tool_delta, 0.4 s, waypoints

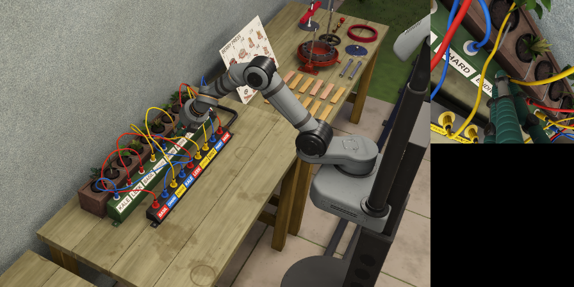R -110 1314 1568, -41 86 32, -78 -51 36, 17. Base. Camera 1417, 2 66 76, 100 -3 0

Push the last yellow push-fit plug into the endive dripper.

R500486517506500500489 B500500500
